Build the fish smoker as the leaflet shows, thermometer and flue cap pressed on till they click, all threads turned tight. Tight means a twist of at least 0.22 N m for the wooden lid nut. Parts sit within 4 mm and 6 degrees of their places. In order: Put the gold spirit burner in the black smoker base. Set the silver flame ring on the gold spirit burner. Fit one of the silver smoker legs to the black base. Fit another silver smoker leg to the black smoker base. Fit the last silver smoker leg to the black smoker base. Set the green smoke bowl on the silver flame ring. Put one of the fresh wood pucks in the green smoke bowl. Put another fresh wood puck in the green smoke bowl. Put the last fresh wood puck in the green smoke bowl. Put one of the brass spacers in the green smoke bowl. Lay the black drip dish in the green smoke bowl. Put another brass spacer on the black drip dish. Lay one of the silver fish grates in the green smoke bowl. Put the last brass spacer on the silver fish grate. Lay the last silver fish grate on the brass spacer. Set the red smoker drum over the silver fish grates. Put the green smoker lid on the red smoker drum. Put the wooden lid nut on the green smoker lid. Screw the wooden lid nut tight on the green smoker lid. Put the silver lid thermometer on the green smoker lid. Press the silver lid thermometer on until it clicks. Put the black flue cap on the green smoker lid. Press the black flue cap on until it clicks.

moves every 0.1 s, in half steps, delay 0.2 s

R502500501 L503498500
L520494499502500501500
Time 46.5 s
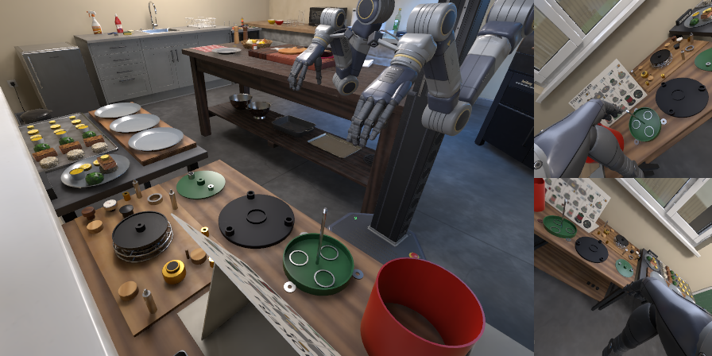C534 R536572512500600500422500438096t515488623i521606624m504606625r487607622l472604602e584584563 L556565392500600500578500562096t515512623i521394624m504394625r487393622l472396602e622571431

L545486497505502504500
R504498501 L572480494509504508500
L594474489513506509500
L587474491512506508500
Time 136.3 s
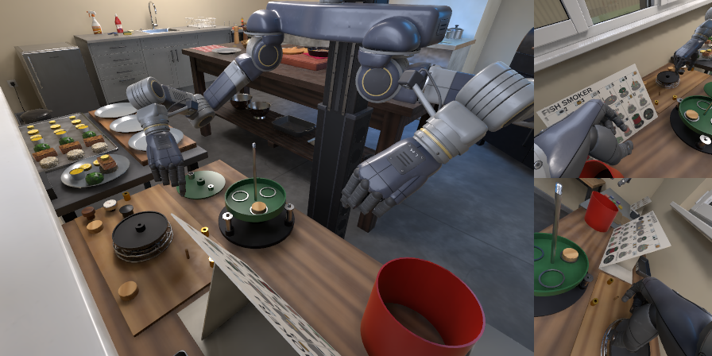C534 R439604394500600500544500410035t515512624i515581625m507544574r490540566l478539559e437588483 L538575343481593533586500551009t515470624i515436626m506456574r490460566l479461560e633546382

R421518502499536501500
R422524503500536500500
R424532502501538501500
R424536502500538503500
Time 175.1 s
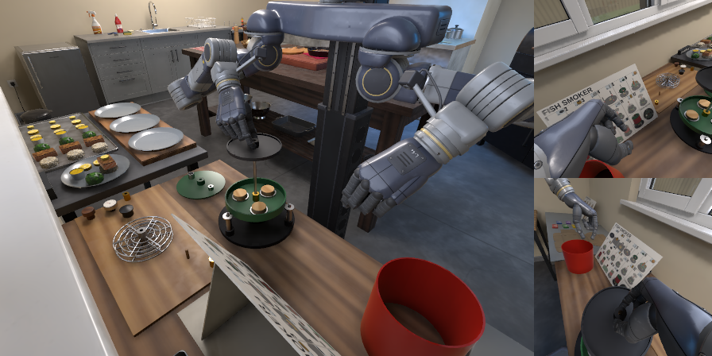C534 R490579405540591496488501401008t515530624i515562625m507545563r490542556l478542551e428573484 L538575343481593533586500551009t515470624i515436626m506456574r490460566l479461560e633546382

hold
hold
hold
hold
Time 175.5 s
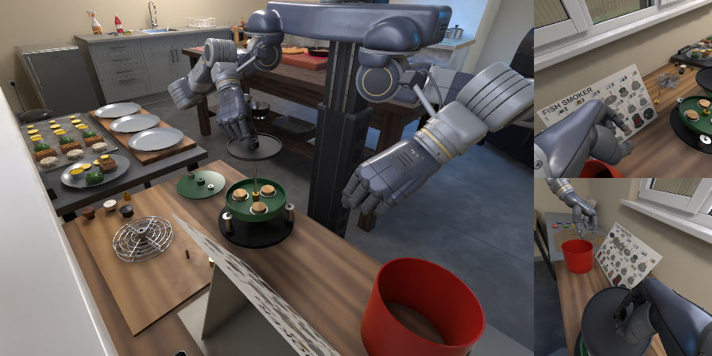C534 R490579405540591496488501401008t516530624i515562625m507545563r490542556l478542551e428573484 L538576343481593533586500551009t515470624i515436626m506456574r490460566l479461560e633546382

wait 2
R499496504
R499492504
R500492503
hold
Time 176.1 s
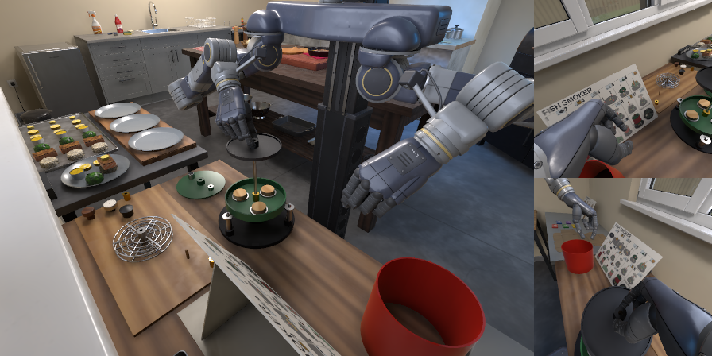C534 R490578405540591496488501401008t516530624i515562625m507545563r490542556l478542551e428573485 L538575343481593533586500551009t515470624i515436626m506456574r490460566l479461560e633546382

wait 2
R500500503
R502504504
R502506504499502501500
R499506504
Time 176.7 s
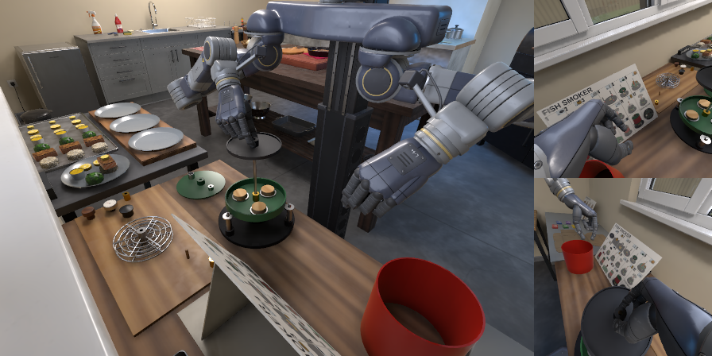C534 R490578405540591496488501401008t516530624i515562625m507545563r490542556l478542551e428573484 L538575343481593533586500551009t515470624i515436626m506456574r490460566l479461560e633546382

R499508504
R502508504499500501500
R502504504
hold
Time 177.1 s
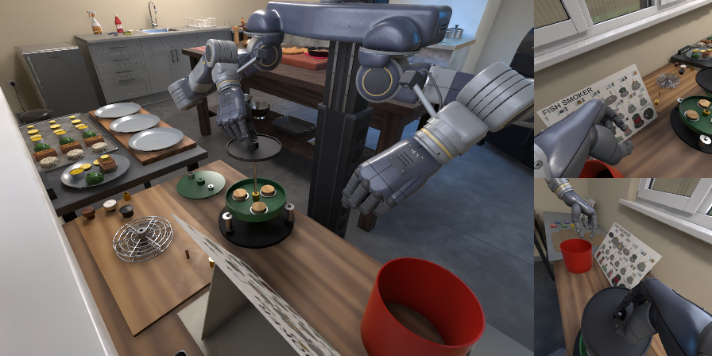C534 R490580405540592495487500401008t516530624i515562625m507545563r490542556l478542551e428574485 L538575343481593533586500551009t515470624i515436626m506456574r490460566l479461560e633546382

hold
R500520503
R500544503
R500564503499500499500
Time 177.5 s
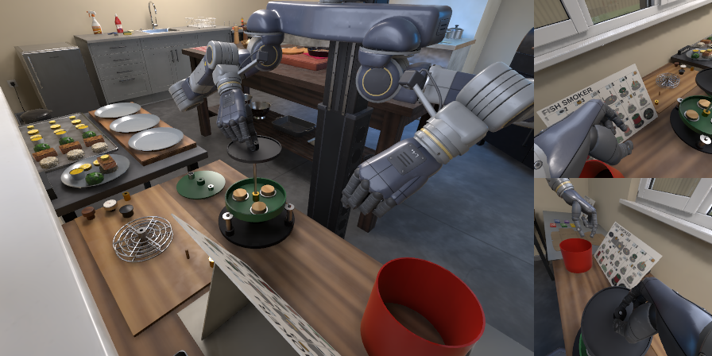C534 R490580405539592494487499401008t516530624i515562625m507545563r490542556l478542551e429574485 L538575343481593533586500551009t515470624i515436626m506456574r490460566l479461560e633546382

R500576503e526550542
R500580503e528544543
R500580503e532542542
R500578503e534540540
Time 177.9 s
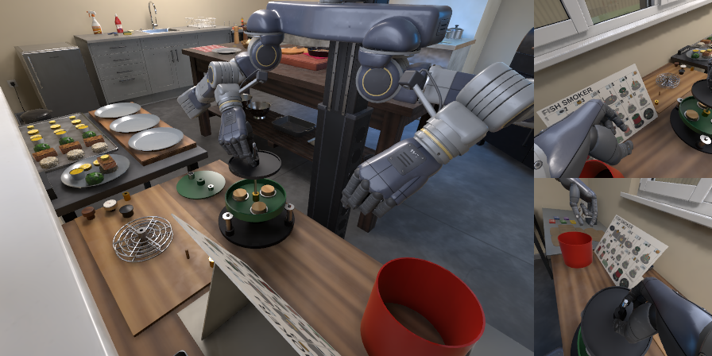C534 R490594405540592494487499401008t516530624i515562625m507545563r490542556l478542551e433584492 L538575343481593533586500551009t515470624i515436626m506456574r490460566l479461560e633546382

R500572503e531534535
R500550503500498500500e519520524
R500526503e510510512
R500514503e504504507
